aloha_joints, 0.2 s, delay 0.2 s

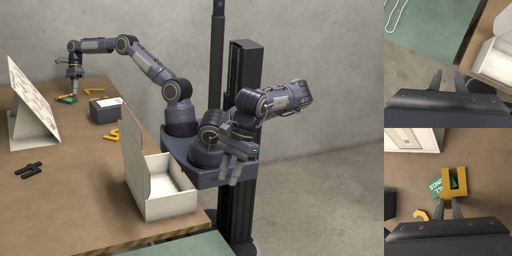R joints 51 47 2 39 9 91 -65, 463 -598 33, 19 41 -89, 29 -89 -34, 17. L joints -37 -43 -55 90 -52 84 -12, 205 603 181, 32 12 -94, 34 -94 0, 30. Torso joints 403. Base. Camera 708 1549 844, -34 -83 -43, -93 37 2
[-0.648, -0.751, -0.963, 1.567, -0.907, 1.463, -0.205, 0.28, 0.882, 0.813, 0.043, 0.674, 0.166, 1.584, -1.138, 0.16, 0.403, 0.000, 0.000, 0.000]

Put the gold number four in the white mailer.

[-0.648, -0.751, -0.963, 1.567, -0.907, 1.463, -0.205, 0.28, 0.876, 0.782, 0.040, 0.690, 0.159, 1.582, -1.136, 0.00, 0.403, 0.000, 0.000, 0.000]
